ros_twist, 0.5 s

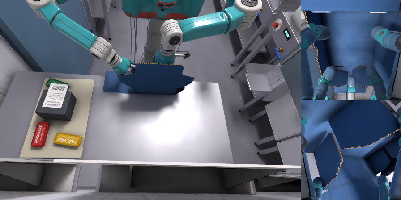R 430 -157 957, 5 59 -81, 9 80 59, 126, tips 0 -71 124, 75 0 122, 0 73 123, -76 0 122. L 438 -23 1018, 0 -1 -100, 74 68 -1, 72, tips 0 43 123, 43 0 123, 0 -42 123, -42 0 123. Base. Camera 905 -158 1649, -44 10 -89, 6 99 8

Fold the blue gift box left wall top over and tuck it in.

right_twist: {linear: {x: 0.000, y: 0.000, z: 0.000}, angular: {x: 0.00, y: 0.00, z: 0.00}}
right_gripper: {position: 0.126}
right_thumb: {thumb_x: 0.000, thumb_y: 0.000, thumb_z: 0.000}
right_index: {index_x: 0.000, index_y: 0.000, index_z: 0.000}
right_middle: {middle_x: 0.000, middle_y: 0.000, middle_z: 0.000}
right_ring: {ring_x: 0.000, ring_y: 0.000, ring_z: 0.000}
left_twist: {linear: {x: 0.003, y: 0.160, z: 0.017}, angular: {x: -0.77, y: 0.04, z: 0.00}}
left_gripper: {position: 0.072}
left_thumb: {thumb_x: 0.000, thumb_y: 0.000, thumb_z: 0.000}
left_index: {index_x: 0.000, index_y: 0.000, index_z: 0.000}
left_middle: {middle_x: 0.000, middle_y: 0.000, middle_z: 0.000}
left_ring: {ring_x: 0.000, ring_y: 0.000, ring_z: 0.000}
cmd_vel: {linear: {x: 0.000, y: 0.000}, angular: {z: 0.000}}
